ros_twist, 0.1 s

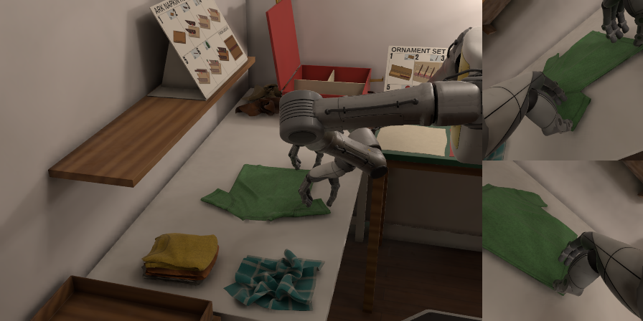R 556 -205 38, 4 0 -100, 100 5 4, 41, tips 14 22 134, 25 80 135, 6 79 135, -11 80 131. L 473 6 38, 4 0 -100, -100 -5 -4, 41, tips 14 -22 134, 25 -79 135, 7 -79 136, -11 -80 132. Base. Camera 240 1415 888, 29 -85 -45, -95 -30 -4

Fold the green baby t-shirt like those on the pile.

right_twist: {linear: {x: -0.001, y: 0.000, z: -0.019}, angular: {x: 0.00, y: 0.00, z: 0.00}}
right_gripper: {position: 0.041}
right_thumb: {thumb_x: 0.000, thumb_y: 0.000, thumb_z: 0.000}
right_index: {index_x: 0.000, index_y: 0.000, index_z: 0.000}
right_middle: {middle_x: 0.000, middle_y: 0.000, middle_z: 0.000}
right_ring: {ring_x: 0.000, ring_y: 0.000, ring_z: 0.000}
left_twist: {linear: {x: 0.008, y: 0.004, z: -0.029}, angular: {x: 0.00, y: 0.00, z: 0.00}}
left_gripper: {position: 0.041}
left_thumb: {thumb_x: 0.000, thumb_y: 0.000, thumb_z: 0.000}
left_index: {index_x: 0.000, index_y: 0.000, index_z: 0.000}
left_middle: {middle_x: 0.000, middle_y: 0.000, middle_z: 0.000}
left_ring: {ring_x: 0.000, ring_y: 0.000, ring_z: 0.000}
cmd_vel: {linear: {x: 0.000, y: 0.000}, angular: {z: 0.00}}
